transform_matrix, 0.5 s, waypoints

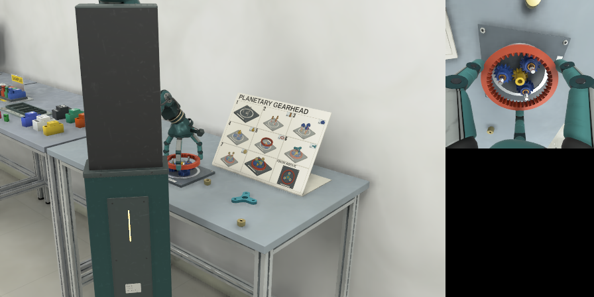R 267 -185 62, 0 -1 -100, -29 96 -1, 130, tips 0 -74 154, 63 37 154, -64 37 154. Base. Camera -1507 -63 745, 93 -14 -34, -15 -99 1
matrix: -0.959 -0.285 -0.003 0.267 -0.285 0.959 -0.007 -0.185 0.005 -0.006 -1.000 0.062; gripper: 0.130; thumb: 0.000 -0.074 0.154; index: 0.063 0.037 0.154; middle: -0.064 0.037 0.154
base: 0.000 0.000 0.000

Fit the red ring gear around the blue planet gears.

matrix: -0.959 -0.285 -0.003 0.268 -0.285 0.959 -0.007 -0.185 0.005 -0.006 -1.000 0.044; gripper: 0.116; thumb: 0.000 -0.063 0.155; index: 0.048 0.026 0.156; middle: -0.049 0.027 0.157
